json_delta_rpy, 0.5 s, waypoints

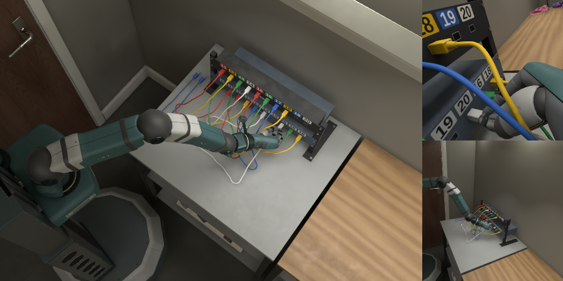R 761 -299 902, 82 23 -53, 27 -96 0, 0, tips 16 41 123, 16 54 126, 6 44 70. Base. Camera 129 -672 2480, 25 30 -92, 75 -66 -1

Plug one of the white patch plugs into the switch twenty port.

{"arm": {"position": {"x": -6.0, "y": -5.3, "z": -0.6}, "rotation": {"roll": -0.3, "pitch": 0.1, "yaw": -0.5}, "grip": 0.13, "thumb": {"thumb_x": -0.9, "thumb_y": -12.2, "thumb_z": 1.1}, "index": {"index_x": -1.3, "index_y": 12.2, "index_z": -0.8}, "middle": {"middle_x": 0.0, "middle_y": 0.0, "middle_z": 3.3}}, "base": {"forward": 0.5, "left": 0.0, "turn_left": 0.2}}
